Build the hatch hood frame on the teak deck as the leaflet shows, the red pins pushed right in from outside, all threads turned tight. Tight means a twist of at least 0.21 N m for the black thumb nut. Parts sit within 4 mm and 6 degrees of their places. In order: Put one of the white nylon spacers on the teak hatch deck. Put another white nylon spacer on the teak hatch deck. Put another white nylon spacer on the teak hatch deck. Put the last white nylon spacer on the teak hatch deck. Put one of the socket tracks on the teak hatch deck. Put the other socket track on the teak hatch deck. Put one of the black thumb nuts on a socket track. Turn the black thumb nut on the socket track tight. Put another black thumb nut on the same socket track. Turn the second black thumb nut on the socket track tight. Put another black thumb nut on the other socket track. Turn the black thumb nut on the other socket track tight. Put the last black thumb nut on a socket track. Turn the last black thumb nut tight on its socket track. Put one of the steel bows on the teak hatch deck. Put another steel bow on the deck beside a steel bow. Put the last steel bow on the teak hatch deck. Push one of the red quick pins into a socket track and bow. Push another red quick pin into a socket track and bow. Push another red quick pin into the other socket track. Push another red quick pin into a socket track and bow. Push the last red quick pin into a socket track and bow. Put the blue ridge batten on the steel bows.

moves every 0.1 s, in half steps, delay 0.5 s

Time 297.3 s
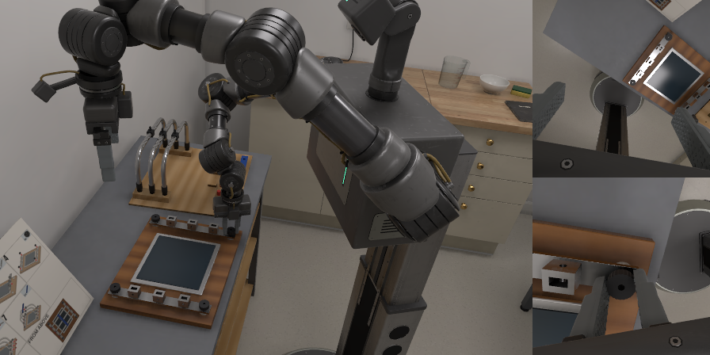C536 R491755527500600500600500501027e476661581 L443619420500600500478500598110e507564419

R500502500500570500500
R500502500500526500500
hold
hold
R500500500500500500511
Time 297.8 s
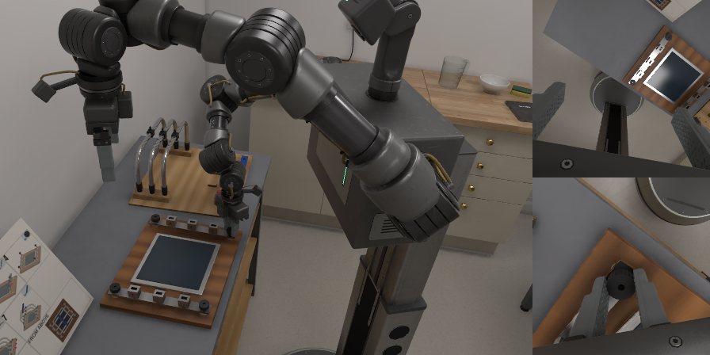C536 R491755527500600500548500412027e476663582 L443619420500600500478500598110e508564419

hold
hold
hold
R500500500500492500500
R500500500500452500500
R500500500500408500500
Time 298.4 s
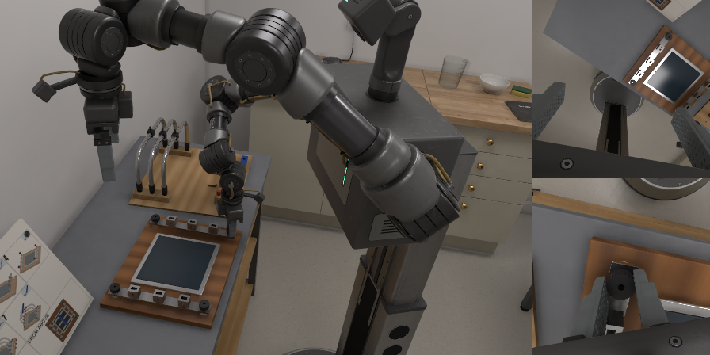C536 R491755527500600501528501404027e477663582 L443619420500600500478500598110e508564419

R500500500500386500500
R500500500500382500500e494490498
R500500500500382500500
R501500498500382500500
R501500498500384500500
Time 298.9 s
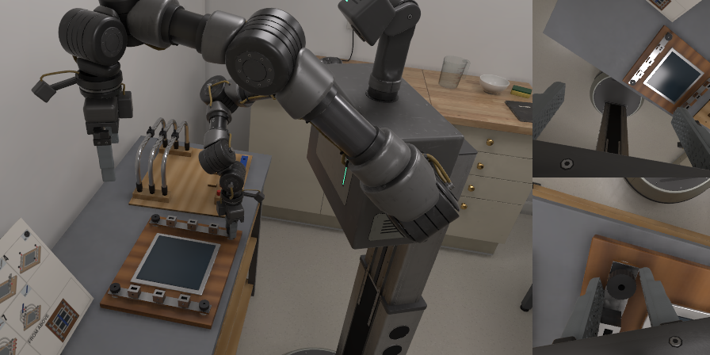C536 R491755527500600500550501413038e477663582 L443619420500600500478500598110e508564419

R500498500500382500500e493490496
R500500500500382500500
R500500500500382500500
R502500501501384498500
R502500501500384500500e492488494
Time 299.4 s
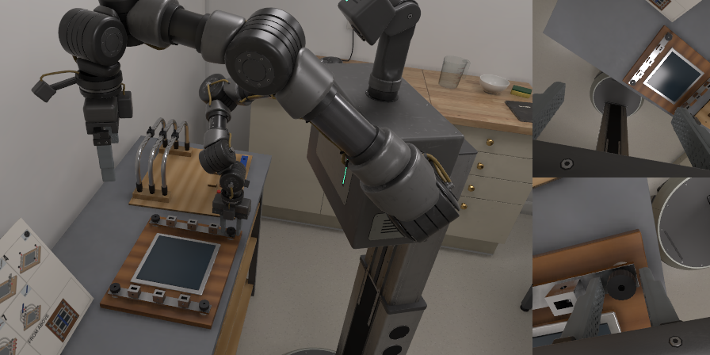C536 R491755527500600500600500503038e476662582 L443619420500600500478500598110e507564419

R501500498500382500500
R500498497500382500500
R500500500500382500500
R500500500500384500500
R500500500500384500500e492490494
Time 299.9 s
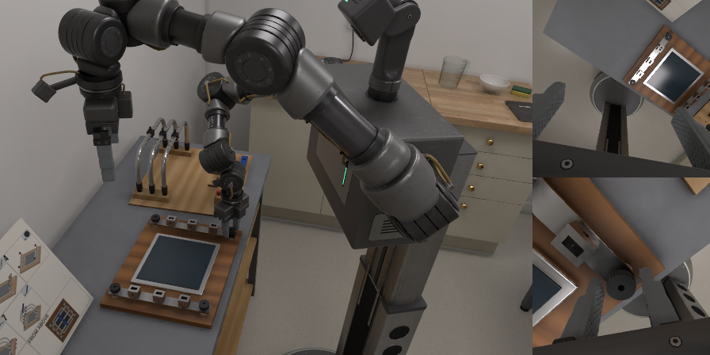C536 R491755527500600500544500590038e474659580 L443619420500600500478500598110e508564419

R500498500500382500500
R500500500500384500500
R500500500500384500500
R500500500500382500500
R500500500500390500500e492490494
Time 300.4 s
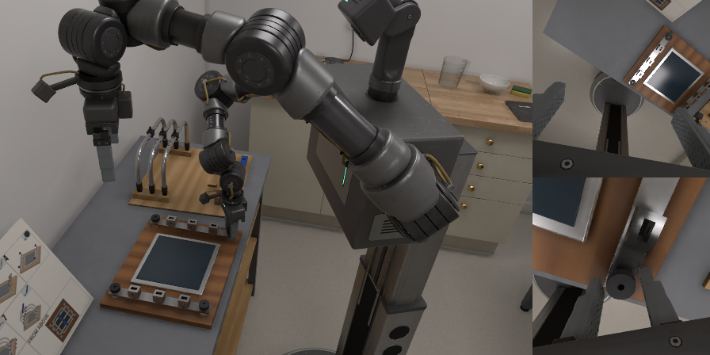C536 R491755527500600500450500587038e473658579 L443619420500600500478500598110e508564419

R500500500500432500500
R501498498500476500500
hold
hold
R500500500498500499463
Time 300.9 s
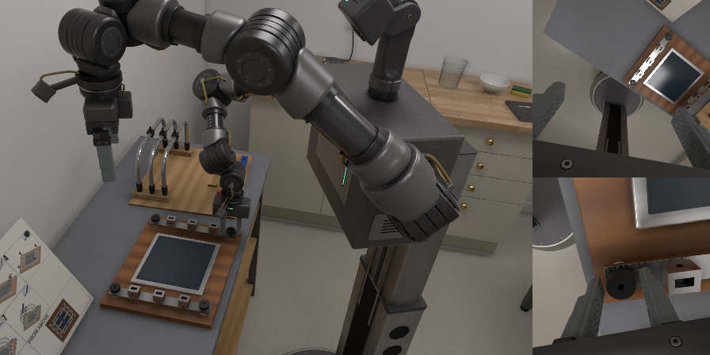C536 R491755527500600500400500496038e471656578 L443619420500600500478500598110e508564419

hold
R500500500500500500500
hold
R500500500500508500500
R500500500500548500500
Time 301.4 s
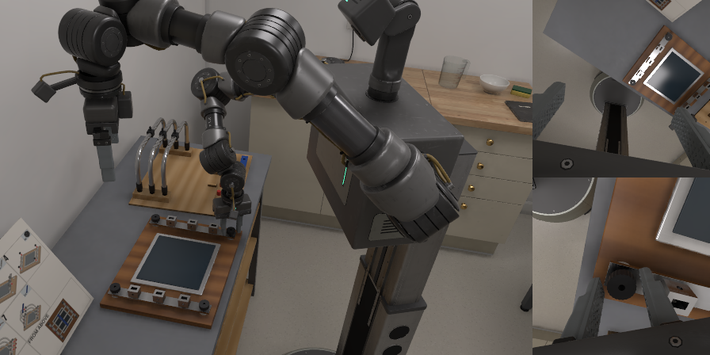C536 R491755527500600500406500466038e471655577 L443619420500600500478500598110e508564419

R500500500500592500500
R500500500500612500500
R500500500500616500500e504506501
R502500501500618500500
R502500501500616500500
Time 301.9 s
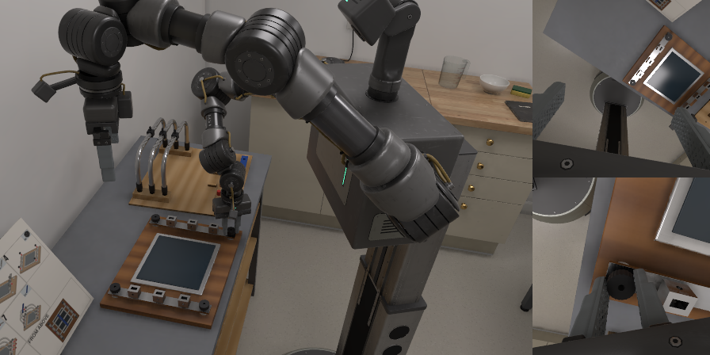C536 R491755527500600500404500472027e471656578 L443619420500600500478500598110e508564419

R502500501500618500500
R502500501500618500500e503504503
R500500500500616500500
R500500500500616500500
R500500500500616500500
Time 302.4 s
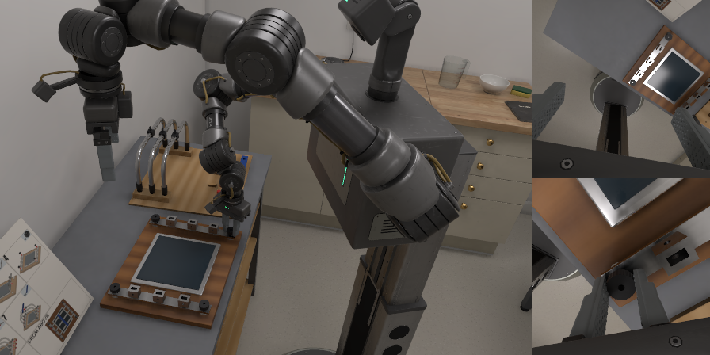C536 R491755527500600500420500560027e472657579 L443619420500600500478500598110e508564419

R500500500500618500500e503506503
R500500500500618500500
R500500500500618500500
R500500500500616500500
R500500500500618500500e503504503
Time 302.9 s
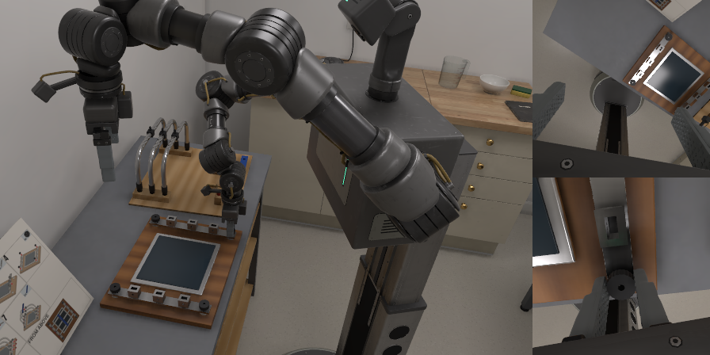C536 R491755527500600500526500596027e474660581 L443619420500600500478500598110e508564419

R500500500500618500500
R500500500500618500500
R500500500500618500500
R500500500500618500500e503504500
R500502500500616500500
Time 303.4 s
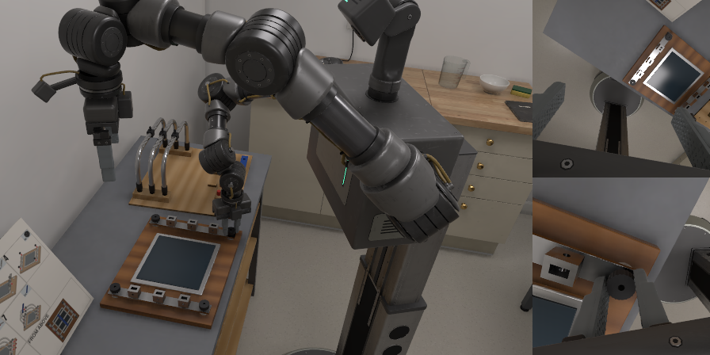C536 R491755527500600500595500532027e475661581 L443619420500600500478500598110e508564419

R500502500500608500500
R500500500500570500500
hold
hold
hold
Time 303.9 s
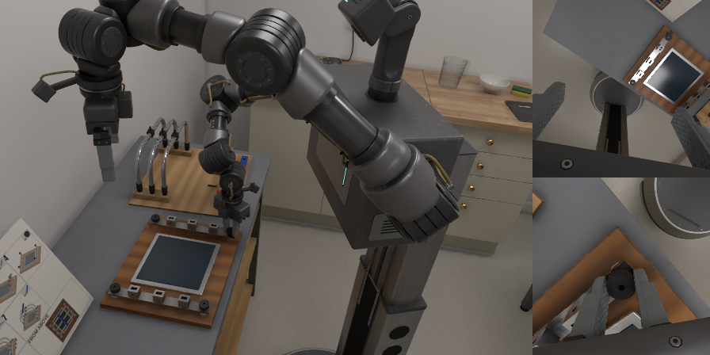C536 R491755527500600500564500423027e477663582 L443619420500600500478500598110e508564419

R500500500500500500510
hold
hold
hold
R500500500500474500500
R501500498500428500500e494492495
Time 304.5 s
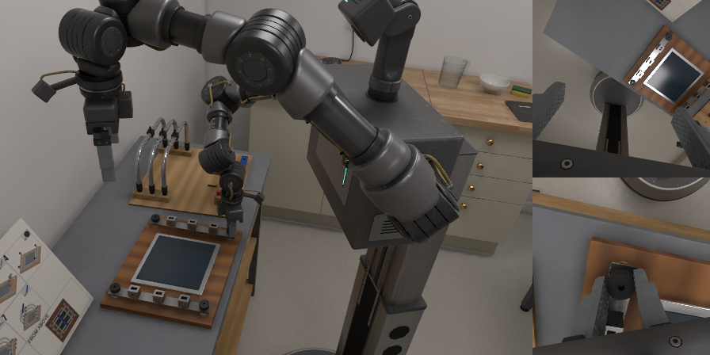C536 R491755527500600500528500404027e477664583 L443619420500600500478500598110e508564419

R501500498500396500500
R500500500500384500500
R500500500500382500500
R500500500500384500500e493492496
R500500500499384502500
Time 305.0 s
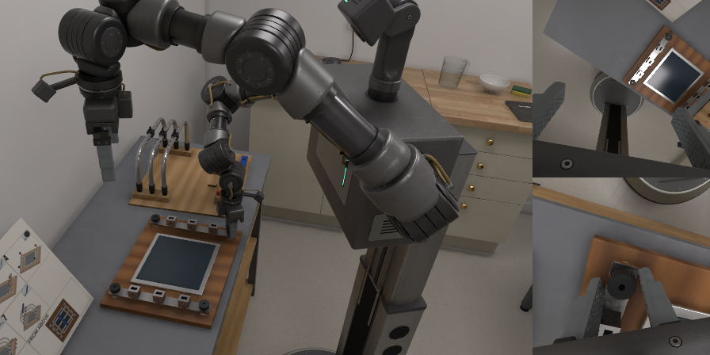C536 R491755527500600500550500413037e477663582 L443619420500600500478500598110e508564419

R500500500500384500500
R500498500500384500500e494490495
R500498500500384500500
R500500500500384500500
R502502501500384500500
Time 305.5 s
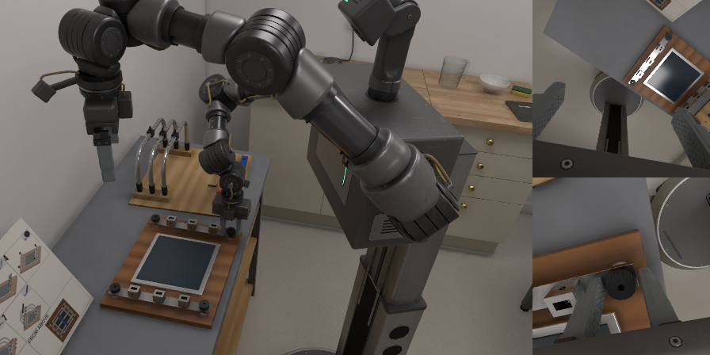C536 R491755527500600500600500492037e476662581 L443619420500600500478500598110e508564419

R500500500500384500500e494492495
R500498500500384500500
R501498498500384500500
R501500498500382500500e492492494
R500500500500382500500
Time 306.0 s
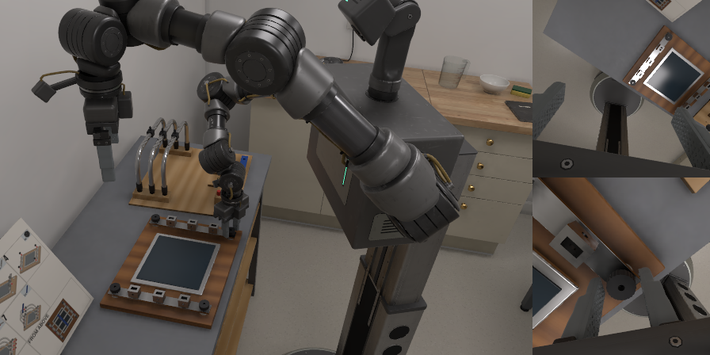C536 R491755527500600500545500589037e474660581 L443619420500600500478500598110e508564419

R500500500500384500500
R500500500498384499500
R502500501498384499500e494488498
R502500501500382500500
R498498499499382502500
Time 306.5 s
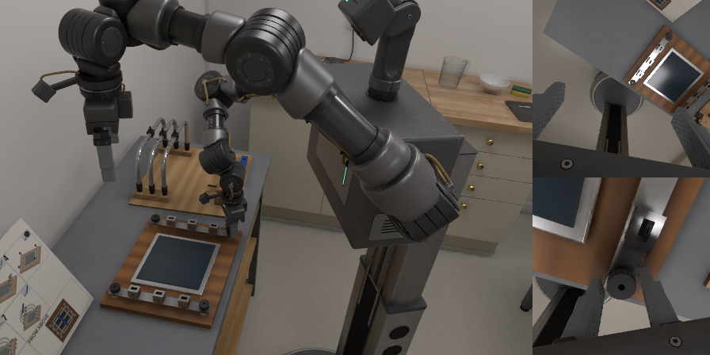C536 R491755527500600500451500587037e473658579 L443619420500600500478500598110e508564419

R498500499500408500500
R500500500500456500500
hold
hold
hold
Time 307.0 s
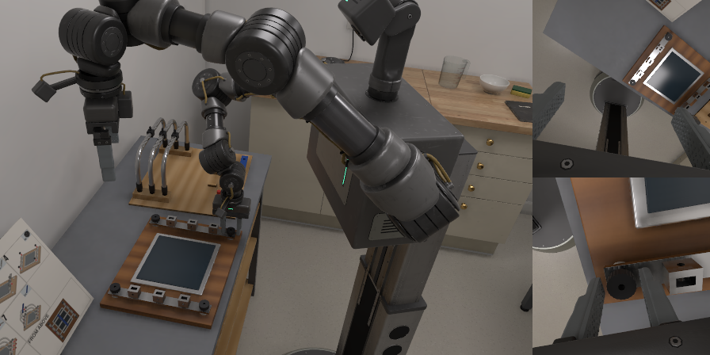C536 R491755527500600500401500487037e471656578 L443619420500600500478500598110e508564419

R501500498500502500463
hold
R500500500500500500500
hold
R500500500500524500500
R500498500500568500500
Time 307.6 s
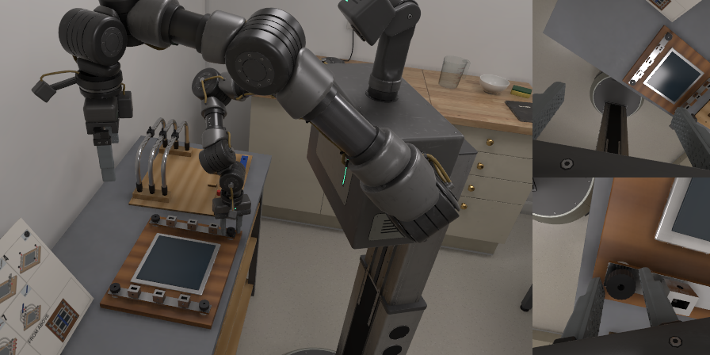C536 R491755527500600500405500468037e471656578 L443619420500600500478500598110e508564419

R500498500500600500500e502502501
R500498500500610500500
R500498500500612500500
R500498500500612500500
R501498498500610500500e503504503
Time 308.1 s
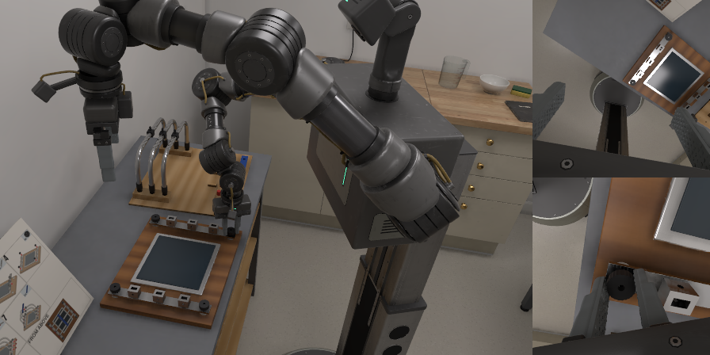C536 R491755527500600500403500475027e471656578 L443619420500600500478500598110e508564419

R501498498500612500500
R501498498500612500500
R501498498500612500500
R501498498500612500500e503504505
R500498500500610500500
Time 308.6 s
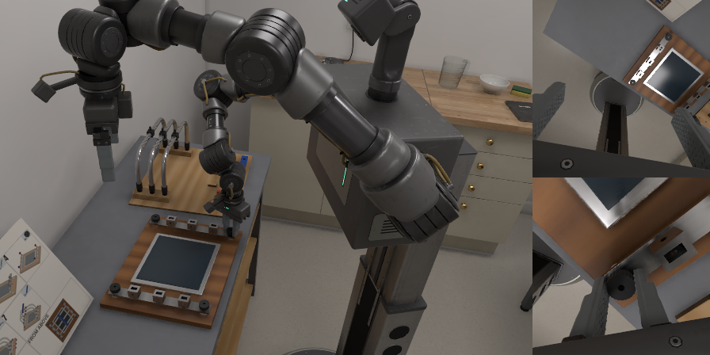C536 R491755527500600500425500566027e473658579 L443619420500600500478500598110e508564419

R500498500500610500500
R500498500500610500500e503504503
R500498500500612500500
R500500500500612500500
R500500500500612500500e503504503
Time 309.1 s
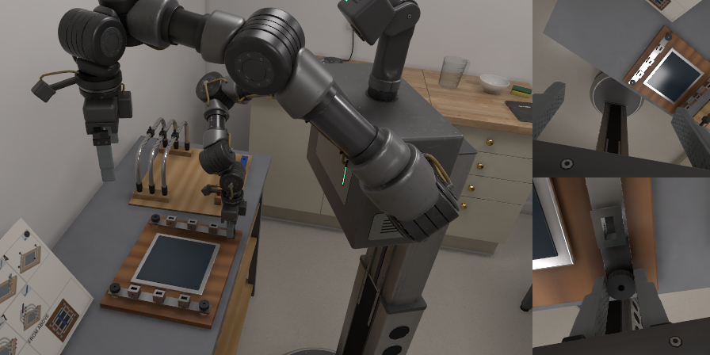C536 R491755527500600500529500596027e474660580 L443619421500600500478500598110e508564419

R500500500500612500500
R500500500500598500500
R500498500500572500500
R500498500500550500500
R500500500500540500500
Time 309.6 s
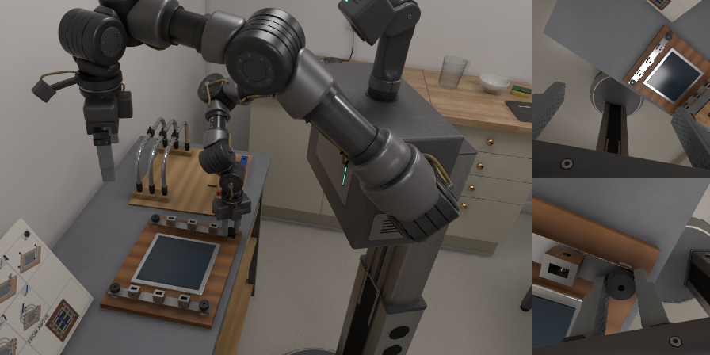C536 R491755527500600500597500524027e475662581 L443619420500600500478500598110e508564419

R501500498500532500500
R500500500500528500500
R500500500500520500500
R500500500500510500500
hold
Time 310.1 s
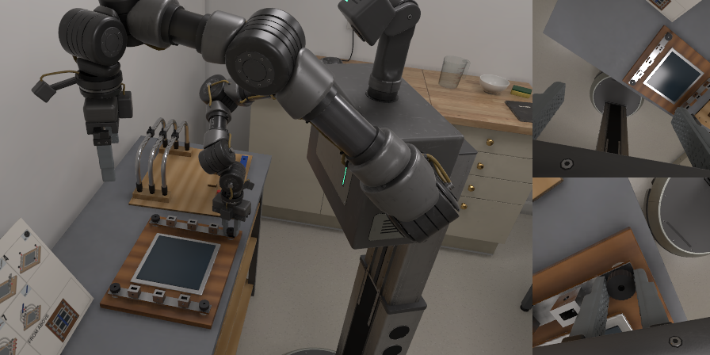C536 R491755527500600500591500459027e476663582 L443619420500600500478500598110e508564419

hold
R500500500500502500510
R500500500500502500508
hold
hold
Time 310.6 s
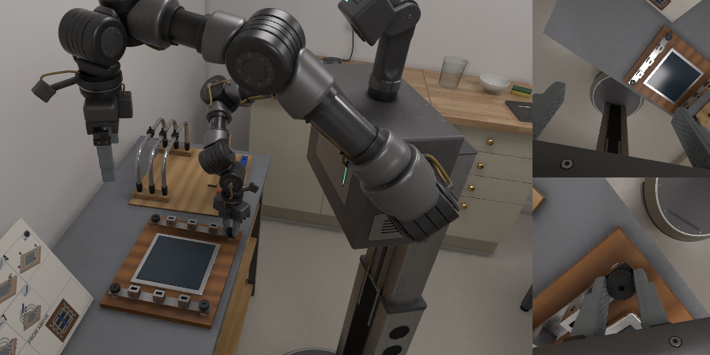C536 R491755527500600500581500441026e477663582 L443619420500600500478500598110e508564419

R500490500
R502472501e488478498
R494452511499496502500
R481436526499494502500e491438529
R466430547499492502500e504418558
R451432571496488502500e535416583
